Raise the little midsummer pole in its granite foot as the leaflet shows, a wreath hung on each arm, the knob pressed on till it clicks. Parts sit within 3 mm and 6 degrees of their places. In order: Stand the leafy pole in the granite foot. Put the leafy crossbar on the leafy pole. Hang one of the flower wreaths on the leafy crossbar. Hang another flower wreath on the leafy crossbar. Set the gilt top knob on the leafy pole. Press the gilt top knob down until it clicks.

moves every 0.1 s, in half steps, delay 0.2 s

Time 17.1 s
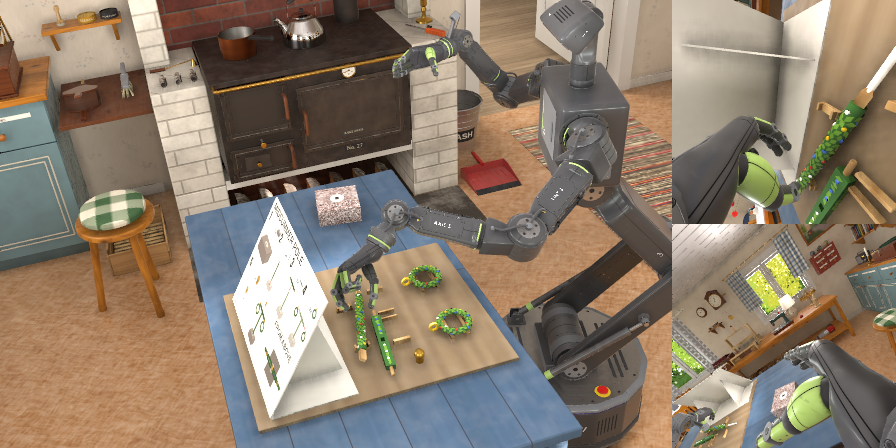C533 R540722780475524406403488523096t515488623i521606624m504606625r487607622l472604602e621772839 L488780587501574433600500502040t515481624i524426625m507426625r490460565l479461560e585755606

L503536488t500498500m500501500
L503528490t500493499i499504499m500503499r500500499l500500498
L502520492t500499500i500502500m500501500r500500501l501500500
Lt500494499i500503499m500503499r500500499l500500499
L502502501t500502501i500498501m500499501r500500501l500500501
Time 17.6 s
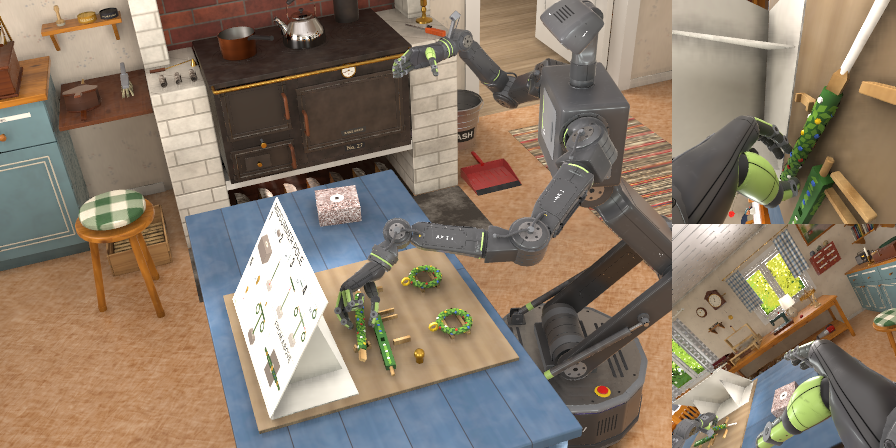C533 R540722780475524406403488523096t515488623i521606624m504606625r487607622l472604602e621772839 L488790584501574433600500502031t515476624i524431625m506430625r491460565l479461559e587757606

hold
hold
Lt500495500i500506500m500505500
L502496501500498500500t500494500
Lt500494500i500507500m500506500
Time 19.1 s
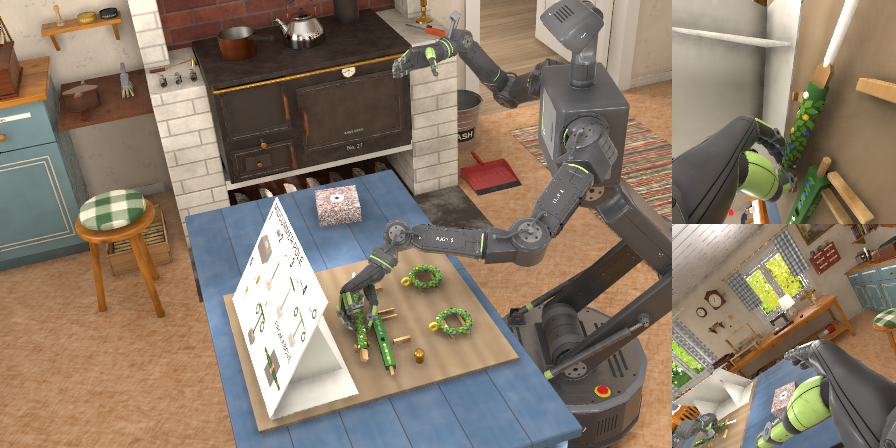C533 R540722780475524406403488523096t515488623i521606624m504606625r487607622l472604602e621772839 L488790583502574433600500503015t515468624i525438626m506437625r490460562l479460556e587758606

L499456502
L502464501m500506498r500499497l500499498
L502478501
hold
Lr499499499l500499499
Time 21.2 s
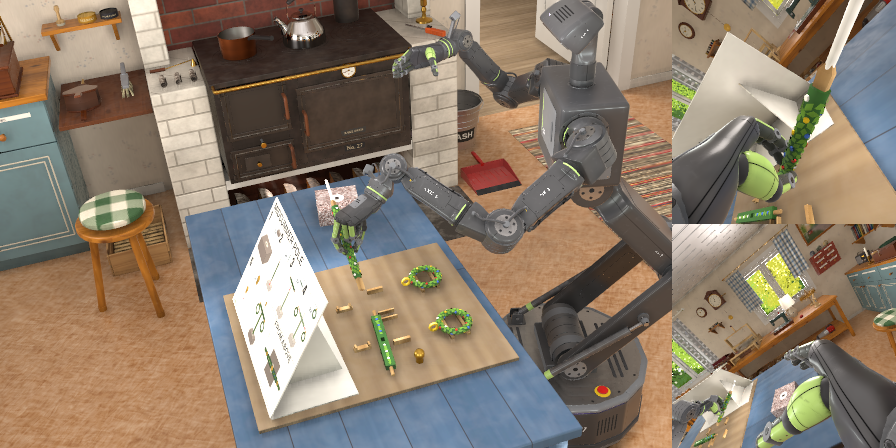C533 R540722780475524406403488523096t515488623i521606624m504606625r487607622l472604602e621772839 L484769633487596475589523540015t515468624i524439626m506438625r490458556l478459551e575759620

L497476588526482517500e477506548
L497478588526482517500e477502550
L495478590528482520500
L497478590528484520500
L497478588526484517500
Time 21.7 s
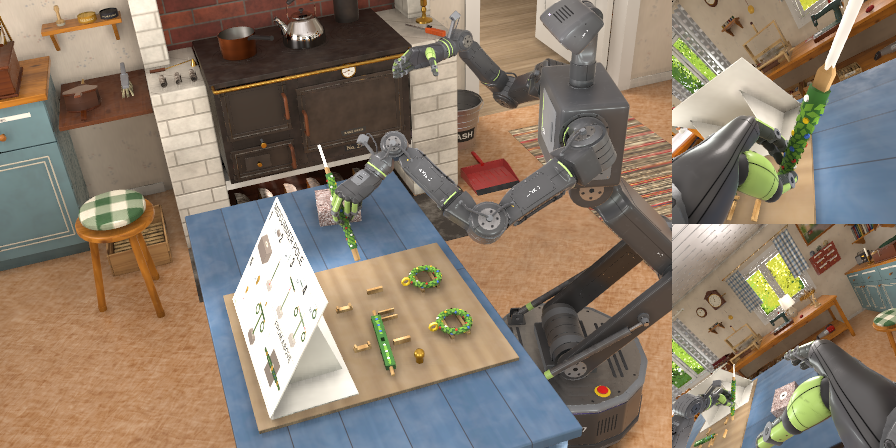C533 R540722780475524406403488523096t515488623i521606624m504606625r487607622l472604602e621772839 L482763658473596496577524560015t515468624i524439626m506438625r490458556l478459551e568761632

L498478586526482517500
L497478588528482520500
L497480588528482520500
L497480588526482517500e490496568
L497480588526484517500e492492568
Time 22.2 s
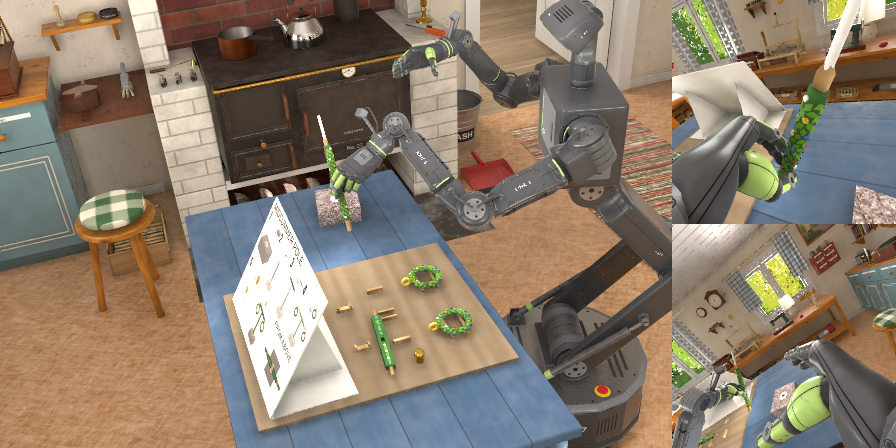C533 R540722780475524406403488523096t515488623i521606624m504606625r487607622l472604602e621772839 L480758683455588514561519577015t515468624i524439626m506438625r490458556l478459551e564763650

L497480590528484520500e496492571
L495480588528484520500e499492572
L497488582526484517500e497484557
L499498572523486516500e496478540
L500514548516490510500e497486518
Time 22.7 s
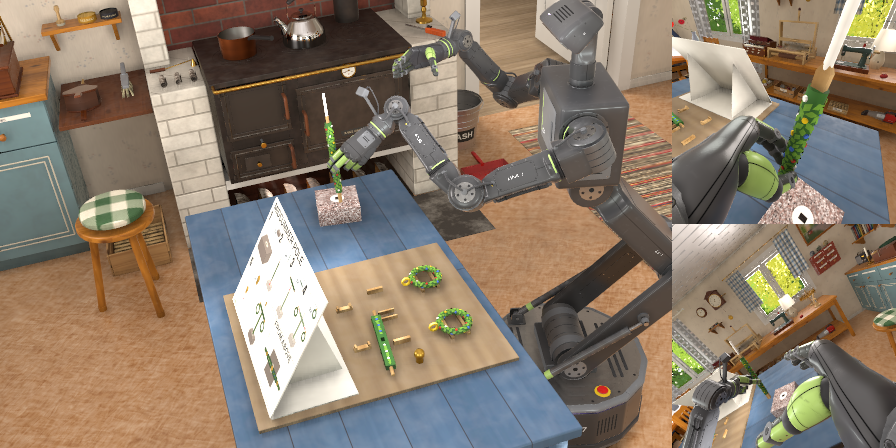C533 R540722780475524406403488523096t515488623i521606624m504606625r487607622l472604602e621772839 L477753708438574526546507588015t515468624i524439626m506438625r490458556l478459551e562762669

L500524523509494506500e499496502
L501520504e499500496
L502506499
Lt501485496i498510497m501505499r500499500
hold
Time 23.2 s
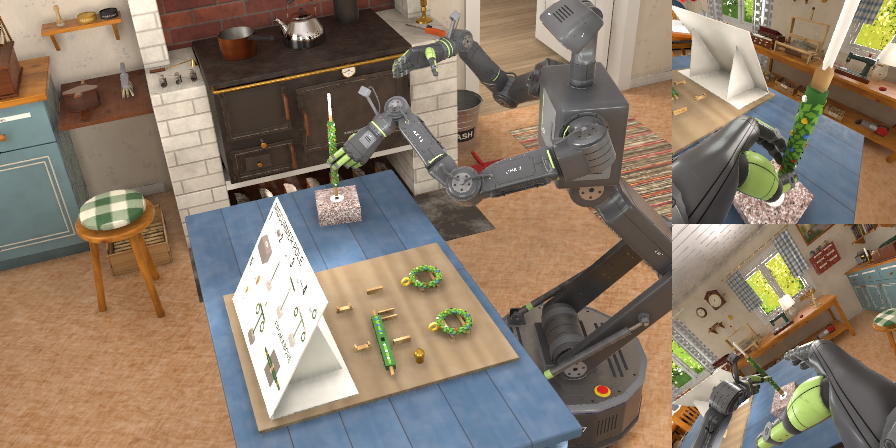C533 R540722780475524406403488523096t515488623i521606624m504606625r487607622l472604602e621772839 L476756718431567529539501592015t515468624i524439626m506438625r490458556l478459551e562759673

hold
hold
hold
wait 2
L500494494502496492500e493478504
L498492491504492485500e490462508
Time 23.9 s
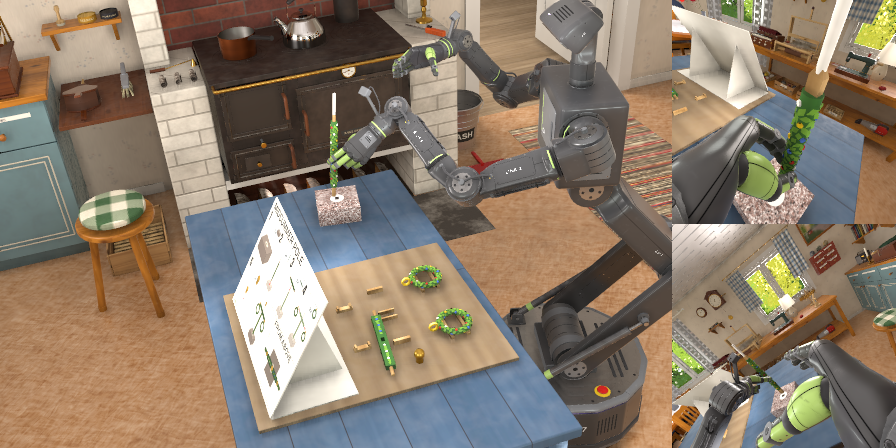C533 R540722780475524406403488523096t515488623i521606624m504606625r487607622l472604602e621772839 L477756718432567529540501592015t514468624i524439626m507437626r490457556l478459551e562759673

L500494494504492486500e490462508
L502504494500496492500
L502504494499498496500
Lt503485495m499506497
L502496499
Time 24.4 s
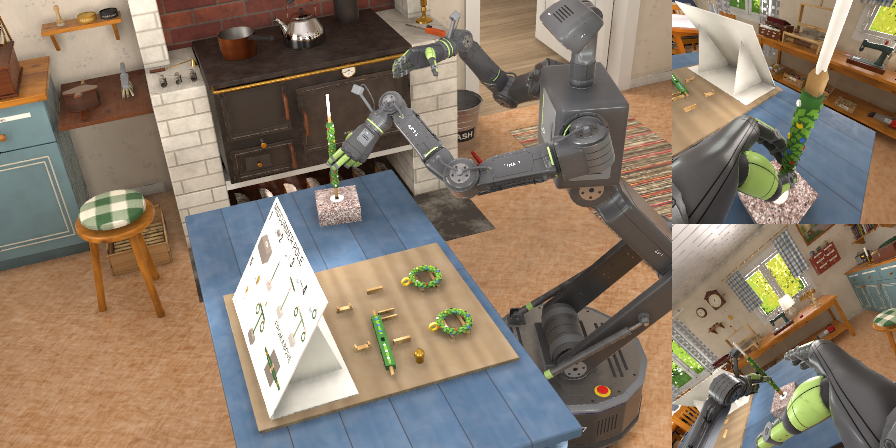C533 R540722780475524406403488523096t515488623i521606624m504606625r487607622l472604602e621772839 L476757717436572527535497593015t514468624i524439626m507437626r490457556l478459551e560753673

hold
hold
L502500501501500502500
L503502503501498502500e499492498
L504504501e497490495
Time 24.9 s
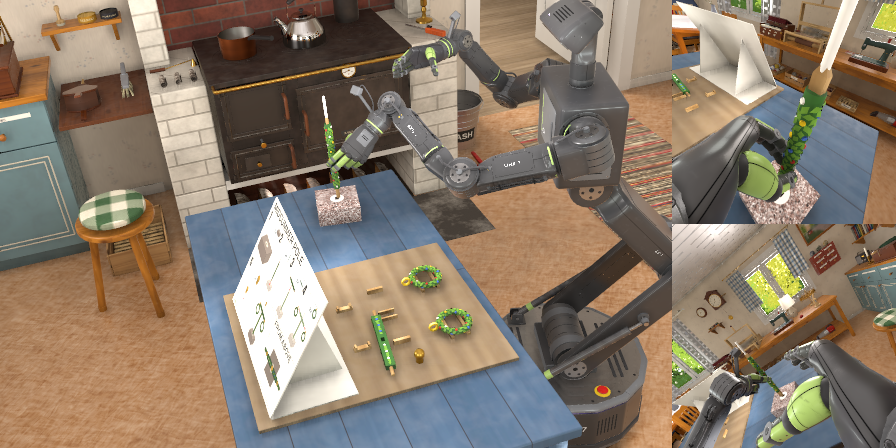C533 R540722780475524406403488523096t515488623i521606624m504606625r487607622l472604602e621772839 L476757717437573526535496594015t514468624i524439626m506438625r490457556l478459551e560753674

L501506496e498492493
L501510496e498496493
L502508499e499496496
L502498499e501500502
hold
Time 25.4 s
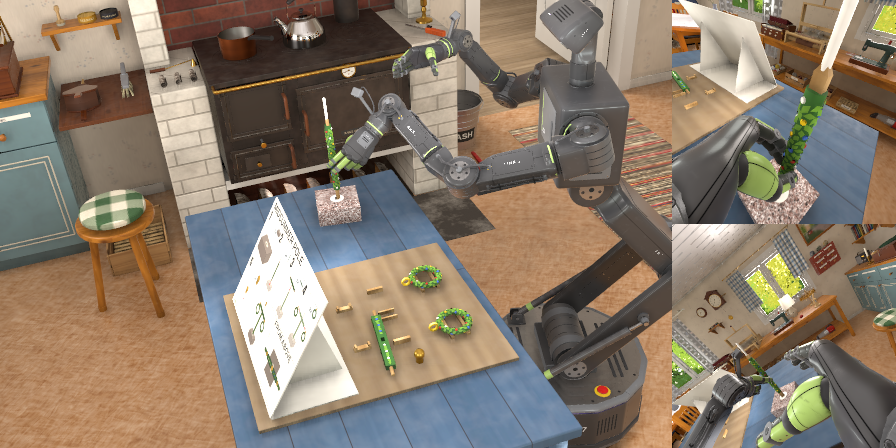C533 R540722780475524406403488523096t515488623i521606624m504606625r487607622l472604602e621772839 L476759717436572526534496594015t515468624i524439626m506438625r490457556l478459551e559751672

hold
hold
hold
hold
hold
L502494499
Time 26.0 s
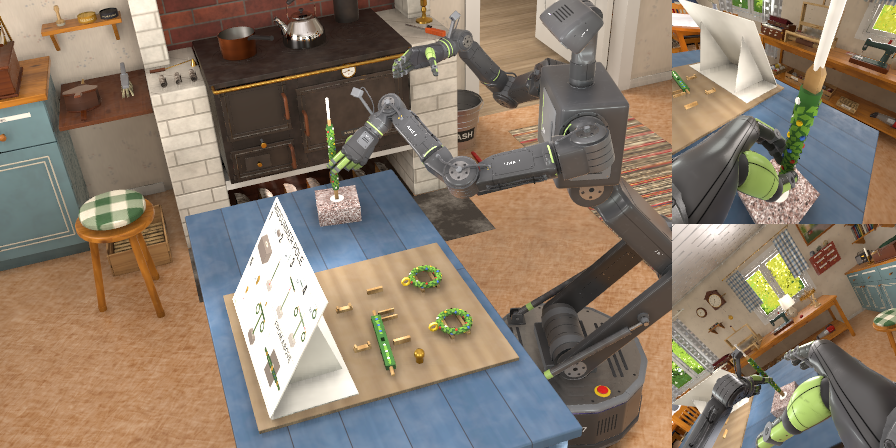C533 R540722780475524406403488523096t515488623i521606624m504606625r487607622l472604602e621772839 L476759717436572526534496594015t515468624i524439626m506438625r490457556l478459551e559751672

L502492499e498490499
L502492499500502500500e496484493
L503494497498506499500e495486488
L503496495498508499500
L502498494498506501500
L501500496498504499500
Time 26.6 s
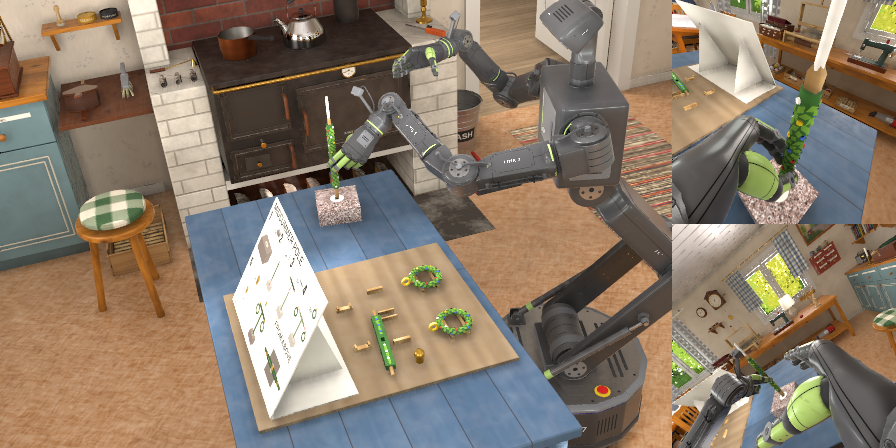C533 R540722780475524406403488523096t515488623i521606624m504606625r487607622l472604602e621772839 L476758717437573527536497593015t515468624i524439626m506438625r490457556l478459551e559749670

L502502499498502499500
L502504499
L503506497
L503508497
L502508499
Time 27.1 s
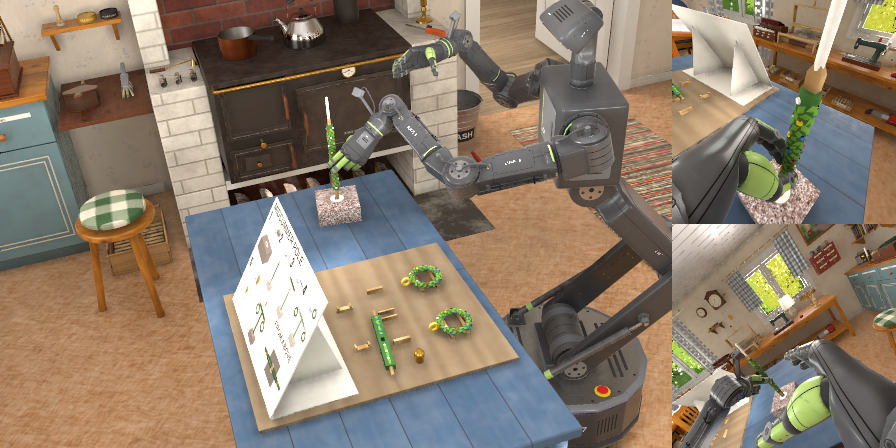C533 R540722780475524406403488523096t515488623i521606624m504606625r487607622l472604602e621772839 L476759717438573528539498592015t515468624i524439626m506438625r490457556l478459551e559750669

L502508499
L502508499
L503508497
L503508497
L502508499
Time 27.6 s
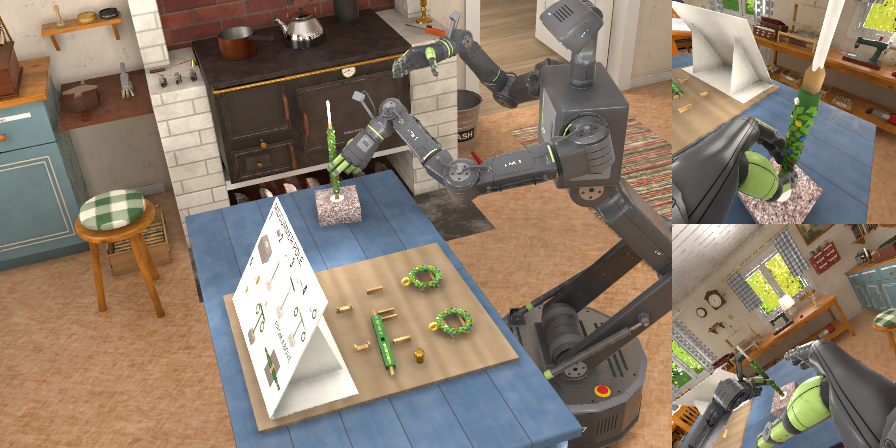C533 R540722780475524406403488523096t515488623i521606624m504606625r487607622l472604602e621772839 L476761717438573528539498592015t515468624i524439626m506438625r490457556l478459551e559751669

L501508498
L502508499
L503508497
L503508497
L503508497
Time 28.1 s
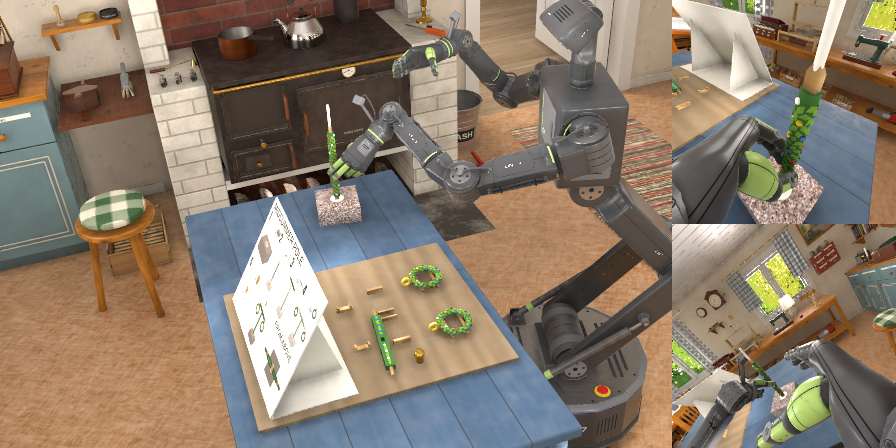C533 R540722780475524406403488523096t515488623i521606624m504606625r487607622l472604602e621772839 L476764717438573528539498592015t515468624i524439626m506438625r490457556l478459551e560753669

L502504499
hold
Lt501486496i498510496m500505499
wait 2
L501500496
L499500496t501487496i498509497
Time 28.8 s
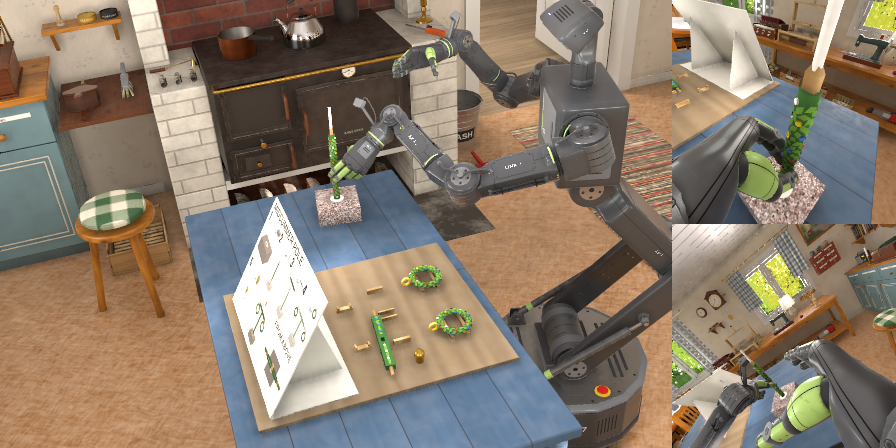C533 R540722780475524406403488523096t515488623i521606624m504606625r487607622l472604602e621772839 L476766717437573528539498592015t515468624i524439625m506438625r490457556l478459551e560754668

L499500498t500494499i499504499m500502500
Lt500501500i500499500m500499500
Lt500502500i500497500m500497500
Lt500504500i500496500m500495500
Lt500506500i500492500m500493500r500501502l500501502
Li500494500m500495500r500500504l500501503
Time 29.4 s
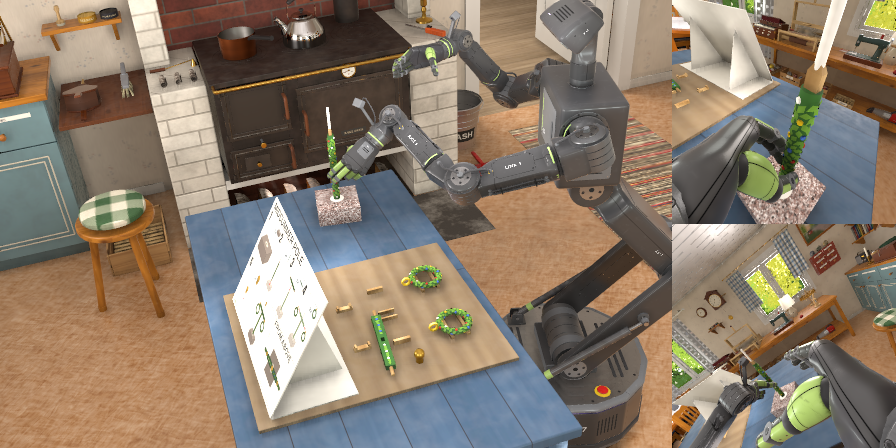C533 R540722780475524406403488523096t515488623i521606624m504606625r487607622l472604602e621772839 L476766717438573528539498592018t515470625i524437626m506437625r490457556l478459551e560754669

Lt500503500m500498500r500501504l501503504
Lm500499500r500503504l501501505
L508490494t500508500i500492500m500492500r500503504
L517480490r500501505l500499503
L526468486l500500502
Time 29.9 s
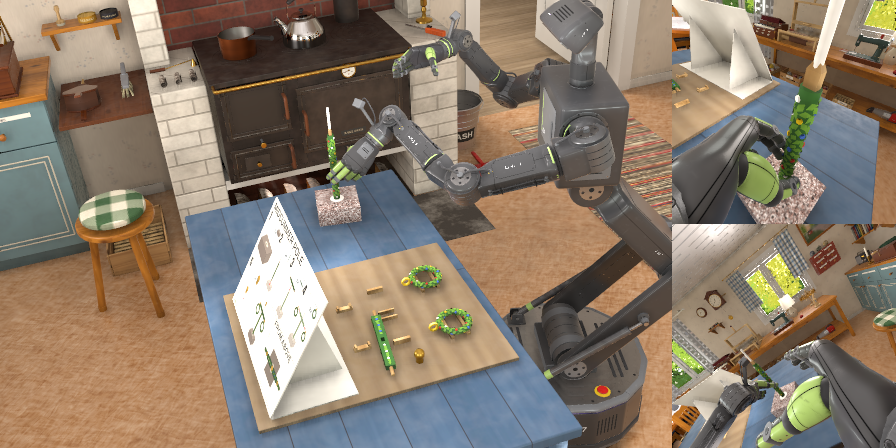C533 R540722780475524406403488523096t515488623i521606624m504606625r487607622l472604602e621772839 L476766717438573528539498592031t515476625i524430626m506430625r490459561l479461556e560754669

L535460484
L533460484e497490479
L527468484e496488482
L517480490
L507490496
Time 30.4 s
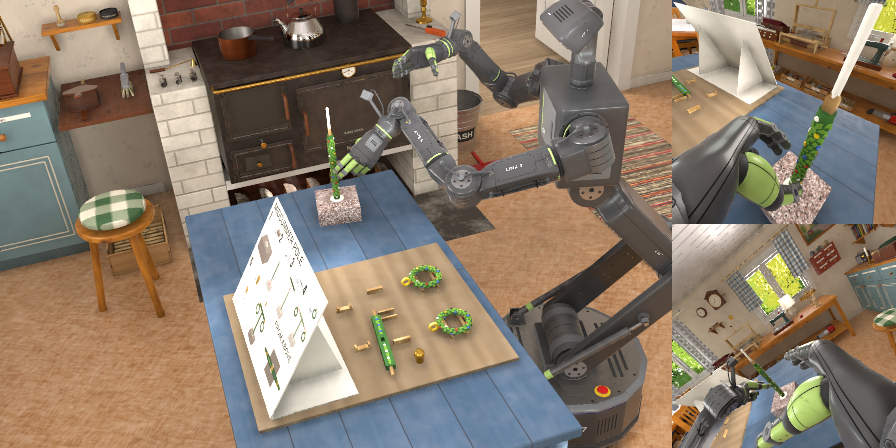C533 R540722780475524406403488523096t515488623i521606624m504606625r487607622l472604602e621772839 L482759714437573528539498592046t515484625i524423626m506423625r490460566l479461559e559753664

hold
hold
hold
Rm500497500
Ri498500500m500480498r500487501l500497502
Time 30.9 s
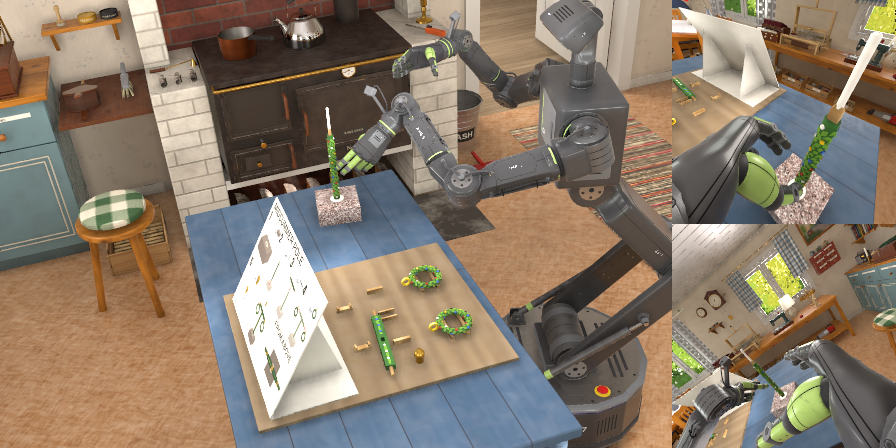C533 R540722780475524406403488523096t515488623i521606624m504606625r487607622l472604602e621772839 L484756713438573528539498592046t515484625i524423626m506422625r490460566l479461559e559752662

Ri496500500m501453483r500460494l502476507
Ri495500500m502445459r502439468l506444494
Rm502462454r503450451l507440465
Ri498500500m501485468r502476457l504463454
Rr501495479l501492468
Rl500501486
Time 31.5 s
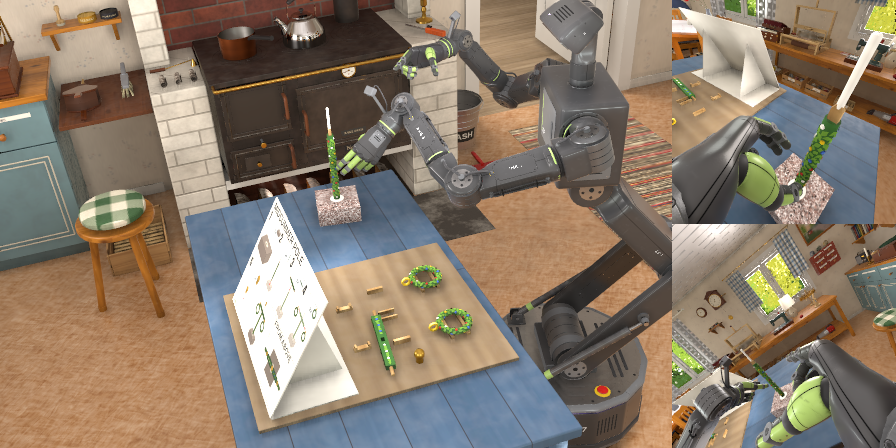C533 R540722780475524406403488523073t515488623i516605624m506546587r489544592l477547595e621772839 L484756713438573528539498592046t515484625i524423626m506422625r490460566l479461559e559752662

Rt500502501i500498501r500501495l501501494
Rt500512501i500489501r500501495 L500492485500498500500
Ri500488501 L497484466500494500500
Rt500513501i500487500 L493472447500490500500
Ri500488500 L491464433500488500500
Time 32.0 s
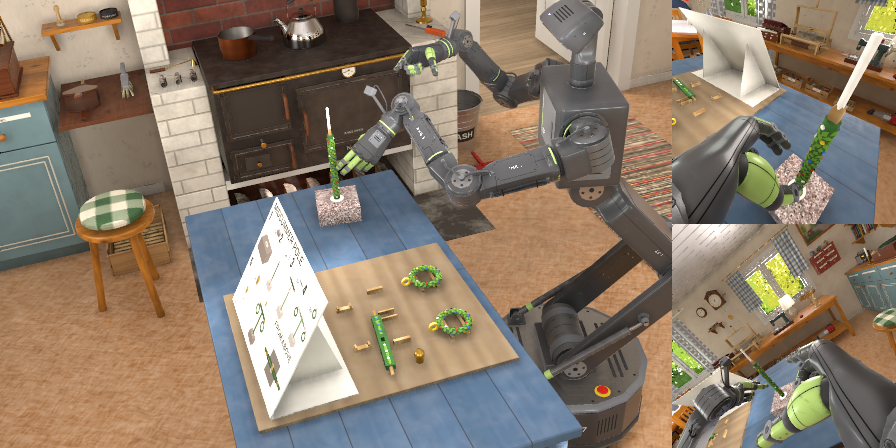C533 R540722780475524406403488523067t515490624i515601625m506543575r490540567l479539560e621772839 L484756712437573527538498592046t515484625i524423626m506422625r490460566l479461559e559752662

Rt500506499i500487500 L489460425500486500500
Rt500509499i500494500 L487462422500486500500e499476465
Rt500510500i500495500 L487462422500486500500e499472465
Rt500499500 L487460422499486502500
Rt500509499i500485498m501500498r500500498l500500499 L489460425500486500500
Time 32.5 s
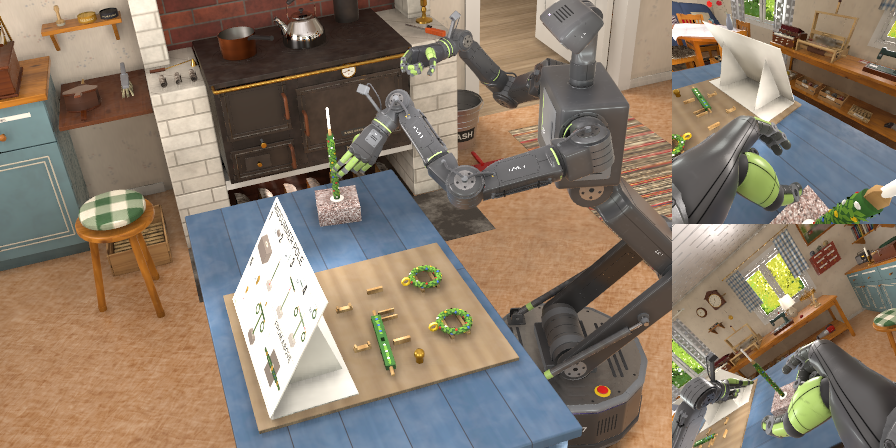C533 R540722780475524406403488523040t515507625i516581625m506543575r490540566l479539559e621772839 L481748695435573520528498596046t515484625i524423626m506422625r490460566l479461559e559748654

Rt500503500i500498500m501500500r500501500l500500501 L488462427500486500500
Rr500500501l500500501 L492468438500488500500
Rt500501500r500500501 L494476453500492500500
Rt500501500 L497484472499494502500
hold
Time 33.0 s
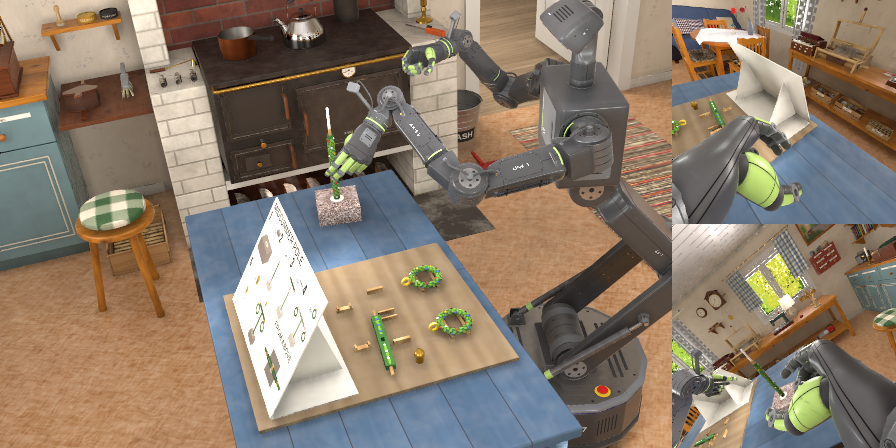C533 R540722780475524406403488523029t515515624i515575625m507543574r490540566l479539560e621772839 L478738675433573512516498599046t515484625i524423626m506422625r490460566l479461559e559742647

L501498496500500500500
hold
hold
hold
hold
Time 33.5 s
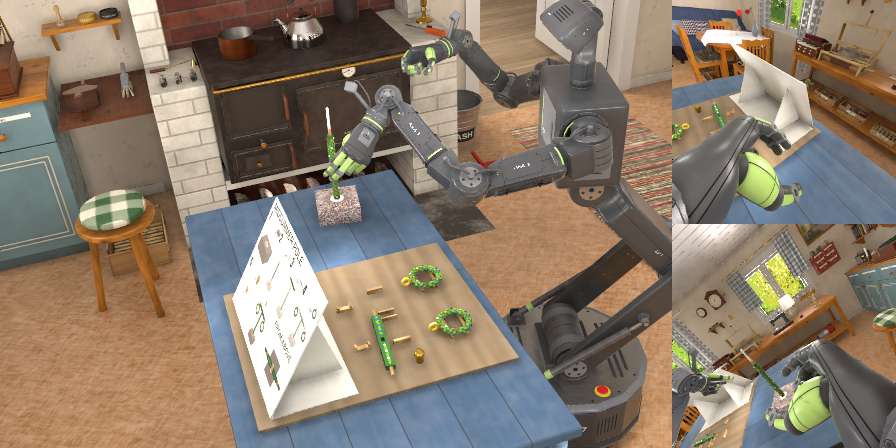C533 R540722780475524406403488523029t515516624i516577625m507543575r490540566l479539560e621772839 L477736672433573511514498599046t515484625i524422626m506422625r490460566l479461559e559741646

R503496497
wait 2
R503498497
B501504505
B502513516
B504525531
B506537545
B507547557
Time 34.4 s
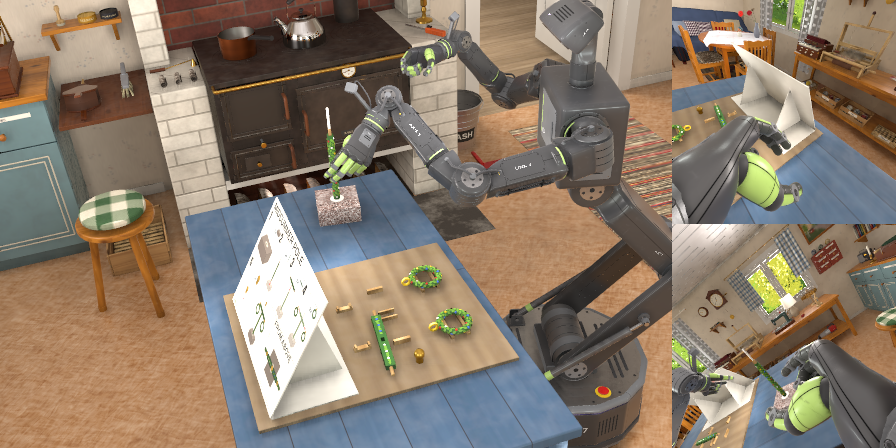C533 R539722777476524406403488521029t515516624i516577625m507543575r490540566l479539560e618772836 L477736668432573509512499599046t515484625i524423626m506422625r490460566l479461559e560741642

L503500490502500501500 B508554565
B508558571
B508560573
B507559572
B507555568
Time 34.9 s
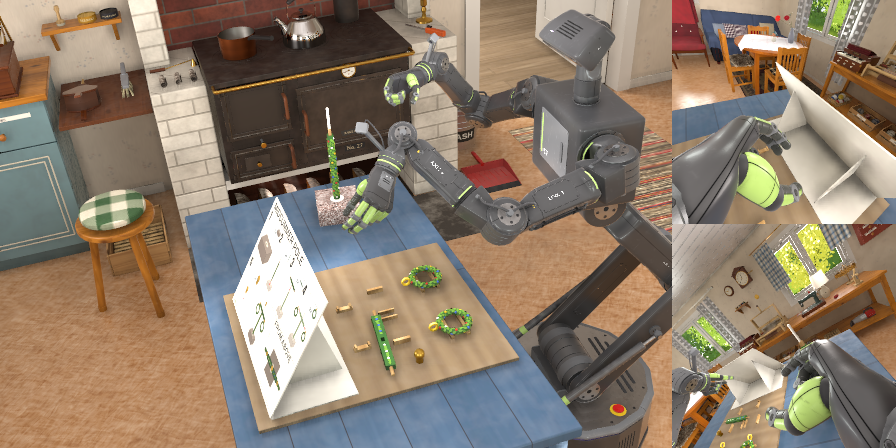C533 R525722725497524403401488500029t515516624i516577625m507543575r490540566l479539560e590772802 L489737605432573495490498599046t515484625i524423626m506422625r490460566l479461559e575741599

B507549561
B506541551
B505531537
L500496508 B503519523
hold
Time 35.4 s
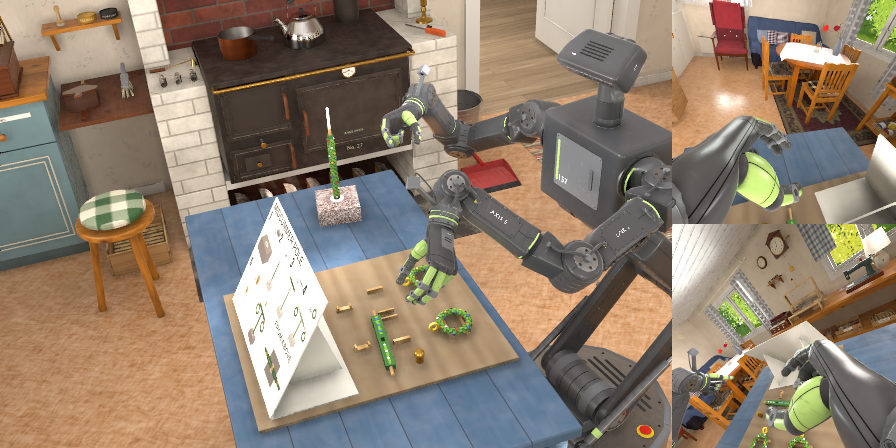C533 R524721667520525405404488476029t515516624i516577625m507543575r490540566l479539560e569772758 L517737542435573479467498594046t515484625i524422626m506422625r490460566l479461559e602741557

hold
hold
hold
hold
hold
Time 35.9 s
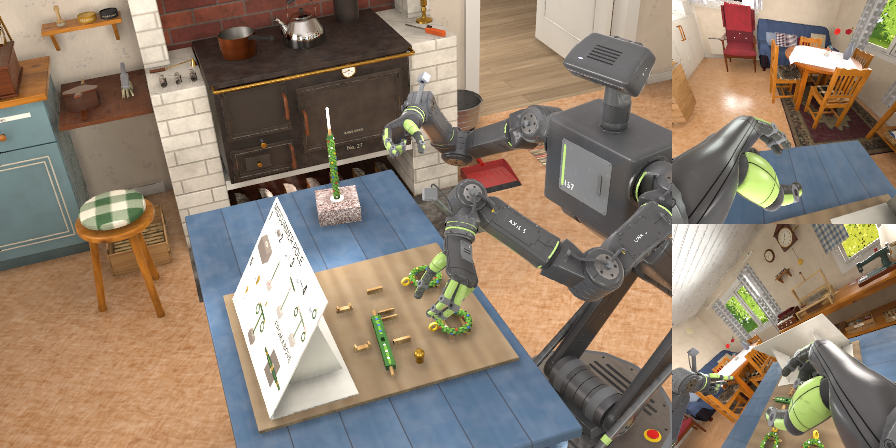C533 R525722659524524406405488473029t515516624i516577625m507543575r490540566l479539560e567772750 L523736534436573476464498593046t515484625i524422626m506422625r490460566l479461559e607741551

hold
hold
R502500499
R499510481504500501500 L502498499
R492522461510502501500
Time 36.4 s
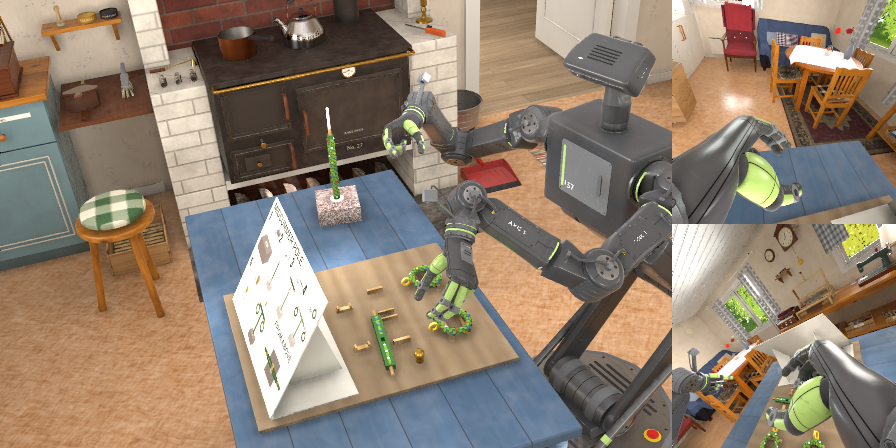C533 R525721658524524406405488473029t515516624i516577625m507543575r490540566l479539560e566772750 L523736533436573476463498593046t515484625i524422626m506422625r490460566l479461559e608741551

R485534440516504502500
R483546425520504501500
R481554416522504502500
R478556411524506502500
R478556411526506503500
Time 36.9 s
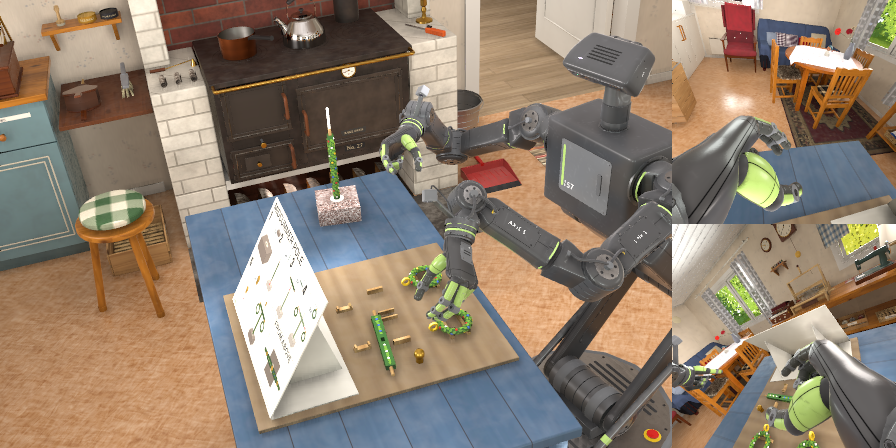C533 R521730647522534409404491473029t515516624i516577625m507543575r490540566l479539560e561769746 L523736533436573476463498593046t515484625i524422626m506422625r490460566l479461559e608741551

R478558409526506503500
R477558409524506502500
R477558409524506502500
R478558409524506502500
R478558409524506502500
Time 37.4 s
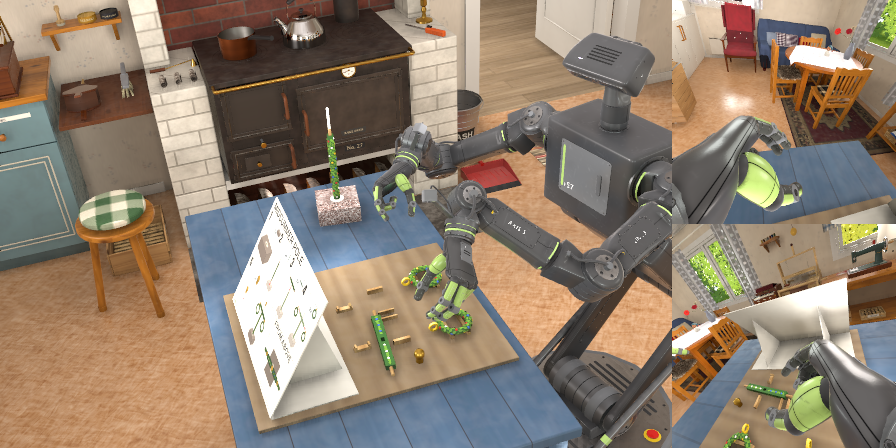C533 R514746624518554418403495476029t515516624i516577625m507543575r490540566l479539560e550770726 L523736533436573476463498593046t515484625i524422626m506422625r490460566l479461559e608741551

R478558409526506503500
R477558409526506505500
R477560409524506504500
R478558411524506502500
R479554416522504502500
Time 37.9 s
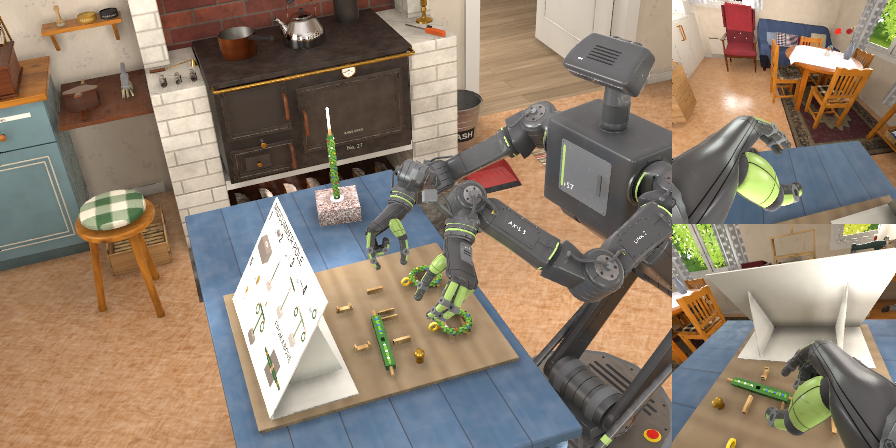C533 R507763600513572431402498479029t515516624i516577625m507543575r490540566l479539560e545769701 L523736533436573476463498593046t515484625i524422626m506422625r490460566l479461559e608741551

R481548425520504503500
R486540443516504502500
R492526461512504501500
R497512481
hold
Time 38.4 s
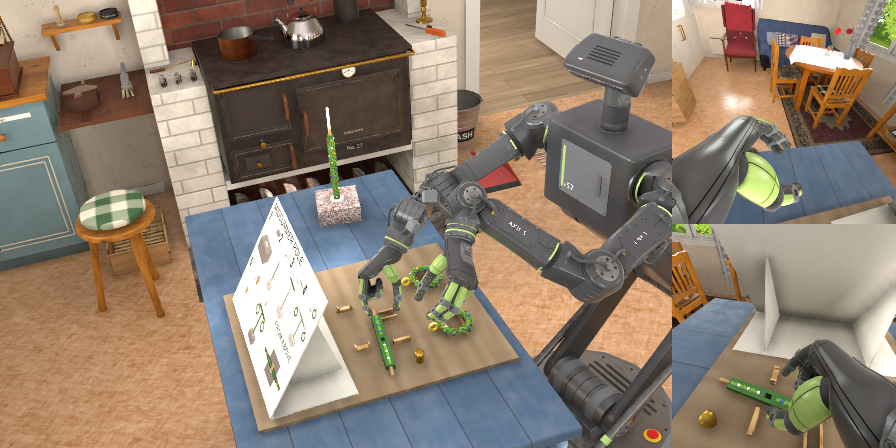C533 R501778580510584446402500482029t515516624i516577625m507543575r490540566l479539560e546764678 L523737533436573476463498593046t515484625i524422626m506422625r490460566l479461559e608741551

hold
hold
hold
hold
R499498502
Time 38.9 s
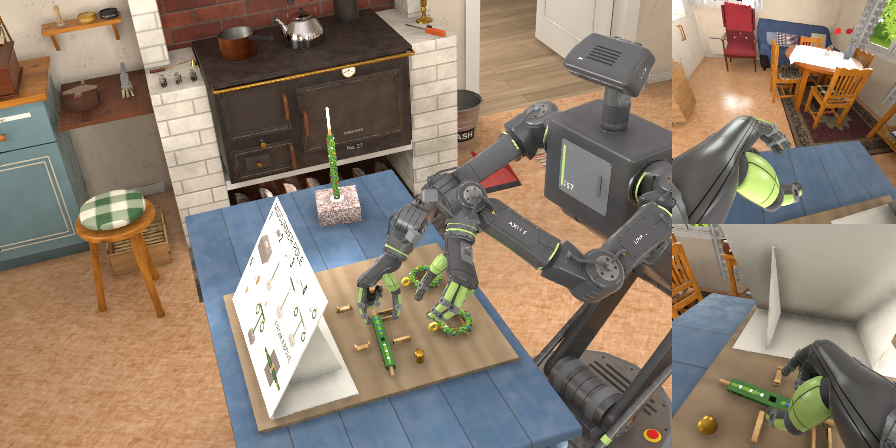C533 R500780577509585448401501484029t515516624i516577625m507543575r490540566l479539560e547763675 L523736533436573476463498593046t515484625i524422626m506422625r490460566l479461559e608741551

hold
hold
R501498502
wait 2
R501510502t500505500i500495500
R501522504
R499532504499502502500t500505500
R499536502t500504500i500496500
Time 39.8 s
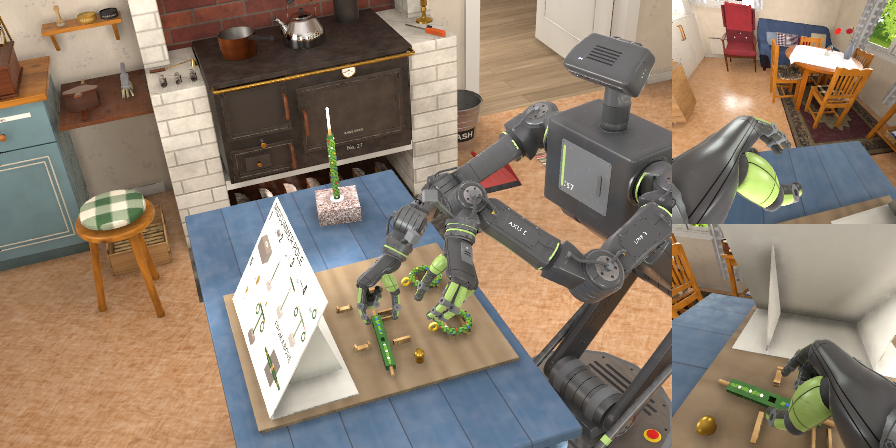C533 R500781577509585448401500484028t515517624i516576625m507543575r490540566l479539560e547764675 L523736533436573476463498593046t515484625i524422626m506422625r490460566l479461559e608741551

R502538501t500504500
R502536499500502500500t500504499i500495499m499500499r500500499l500500499
R502526499t500514497i501486497m500500497r500500497l500500498
R502518499t500505499i500496499m500500499r500500499l500500499
R502508501t501510498i501491498m500500498r500500498l500500498
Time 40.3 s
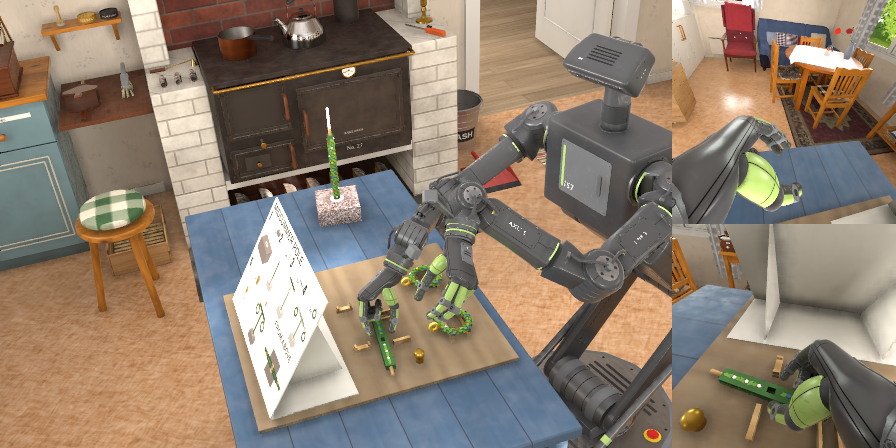C533 R499791577508585448401500485017t515524624i516569625m506543574r490540566l479539560e549768676 L523736533436573476463498593046t515484625i524422626m506422625r490460566l479461559e608741551

Rt500495502i499507502m500500502r500500502l500500501
Rt500493502i499507502
Rt499493501i498508501
Rt499505500i500495500
hold
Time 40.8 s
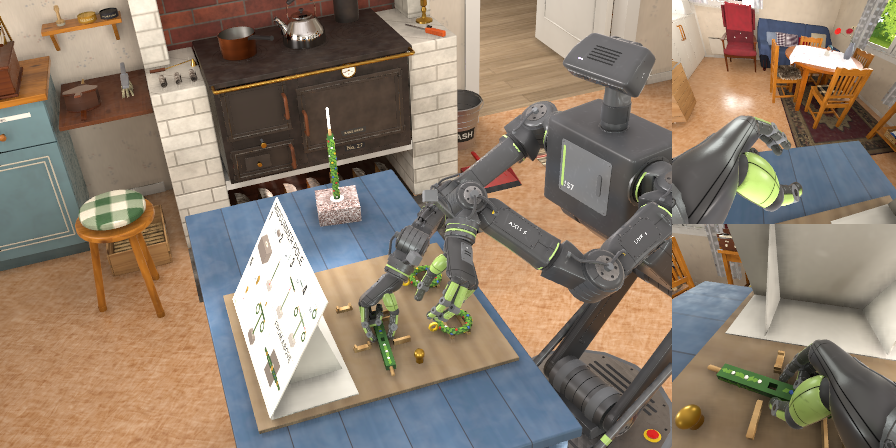C533 R499794577508585448401500485014t516527624i515568626m507543574r490540566l478539559e550770675 L523736533436573476463498593046t515484625i524422626m506422625r490460566l479461559e608741551

hold
Rt499506500i500493500
Rt500505498i501494498r500500499
Rt500514495i502486495m500500497r500500497l501500498
Rt501521492i503480492
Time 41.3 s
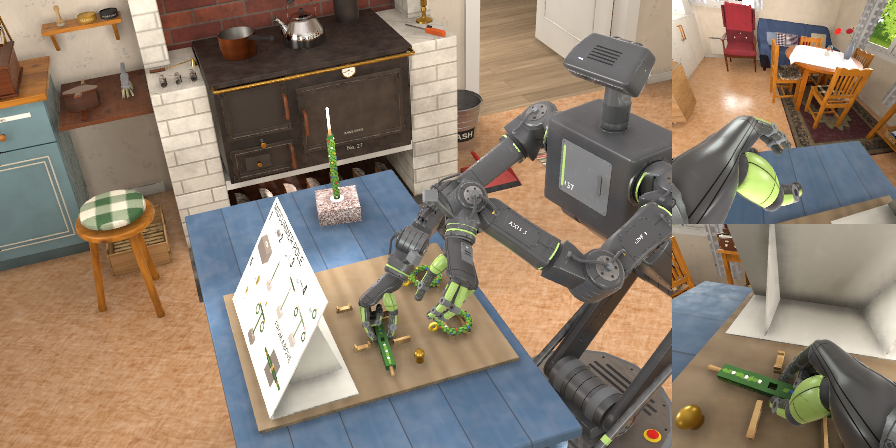C533 R500794577508585448401500485009t516530625i515564626m507543574r490540566l478539559e550769675 L523736533436573476463498593046t515484625i524422626m506422625r490460566l479461559e608741551

Rt501514496i502488496m500500497r500500497l501501497
Rt500510497i501491497m500500497r500500497
R502488501m500500497r500500497l501500498
R502476501m500500497r500500497l500500498
R502460501m500500497r500500497l500500498e490478499
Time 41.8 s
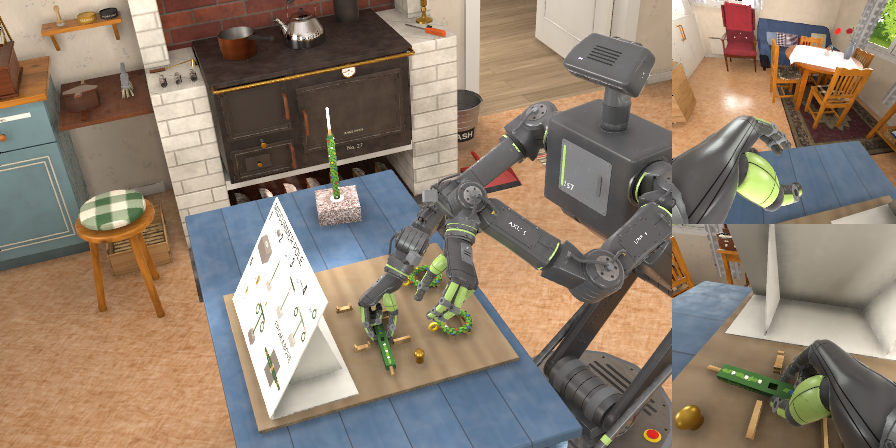C533 R499794577508585448401500485007t516531624i515563625m507543571r490540562l479540556e550769675 L523736533436573476463498593046t515484625i524422626m506422625r490460566l479461559e608741551

R501454502
R501456504m500500497r500501497l500501498
R501464502
R502478501t501510497m500500497l500501498
hold
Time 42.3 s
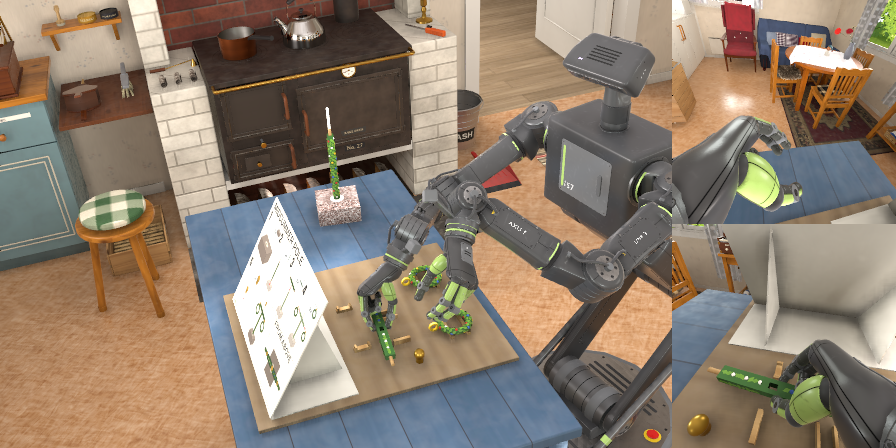C533 R499785577507585448401500485007t515531624i515563625m507544566r490540558l479540553e548765675 L523736533436573476463498593046t515484625i524422626m506422625r490460566l479461559e608741551

Rm500501498r499501499l500501499
hold
R501496504
R497486518r500502499
R490472537
R483456556
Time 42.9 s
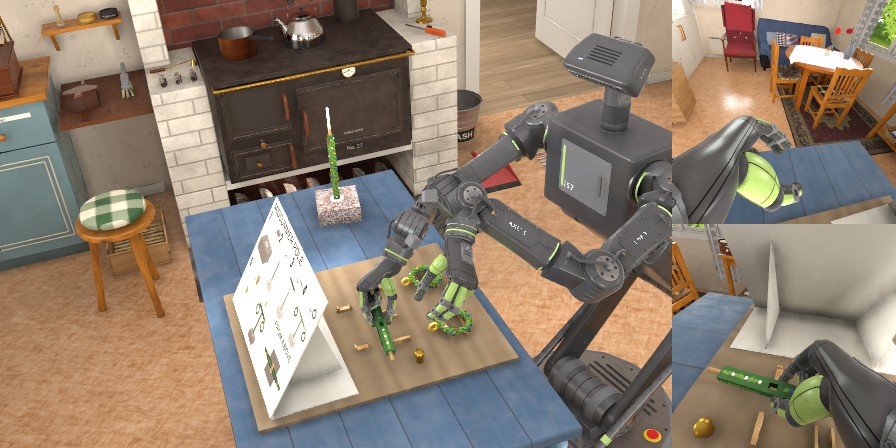C533 R499782577508585448401500485008t515531624i515563625m507545563r490542556l478542551e547764675 L523737533436573476463498593046t515484625i524422626m506422625r490460566l479461559e608741551

R480446569
R476438576498502499500
R475436580t502511497i502489497
R476434583t502514496i502487496e481472557
R476434583t502511497i502489497
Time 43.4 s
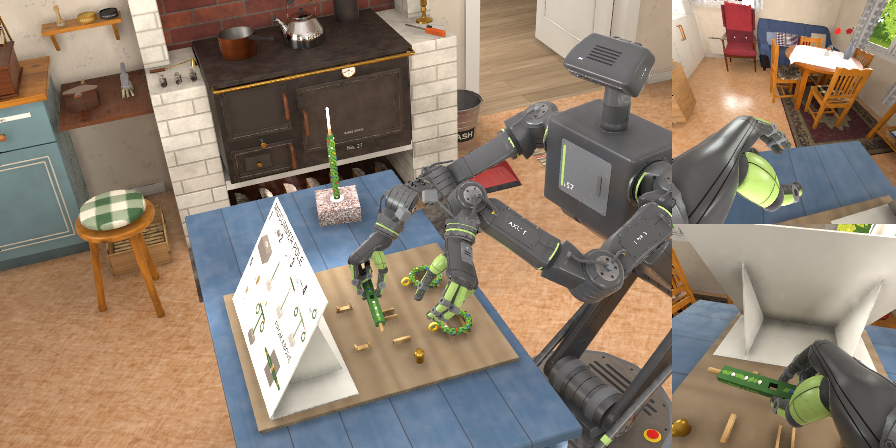C533 R495771592507585447401500486008t515531624i515563625m507545563r490543556l478542551e543762686 L523736533436573476463498593046t515484625i524422626m506422625r490460566l479461559e608741551

R474432582t501511497
R474434582501502498500t501510497i501490497
R477434581
R477434581
R477434581
